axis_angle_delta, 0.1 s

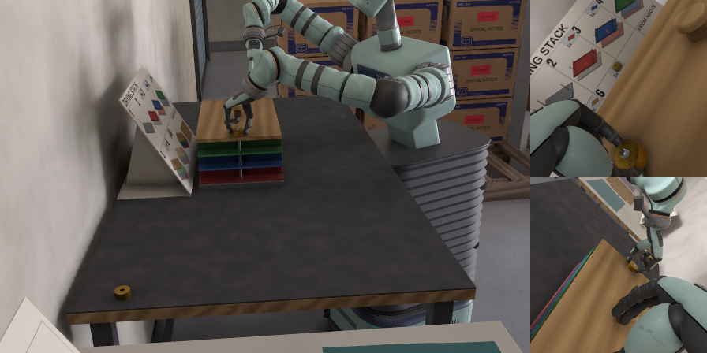R 498 -94 1046, 1 1 -100, 53 85 1, 45, tips 13 11 105, 17 68 105, 3 68 105. L 644 127 977, 0 -1 -100, -77 64 0, 15, tips 13 -21 104, 12 -59 105, 6 -37 59. Base. Camera 1120 1454 1444, -35 -85 -39, -92 39 -3

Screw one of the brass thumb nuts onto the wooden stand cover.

right position: 0.0 0.0 0.0; gripper: 4.5; thumb: 0.0 -0.1 0.0; index: 0.0 0.0 0.0; middle: 0.0 0.0 0.0
left position: 0.0 0.0 0.0; gripper: 0.0; thumb: -0.3 -1.7 -0.4; index: 0.3 1.7 -0.4; middle: 0.0 0.0 0.0
base: 0.0 0.0 0.0
